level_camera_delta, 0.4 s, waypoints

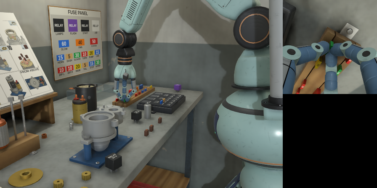R -69 296 1042, -1 100 1, -91 -1 41, 0, tips 0 -9 145, 5 6 143, -5 6 144. Base. Camera 329, 0 26 97, 100 0 0

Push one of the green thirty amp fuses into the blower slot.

R519470499500500500543t500532475i467477463m534477462 B500500500
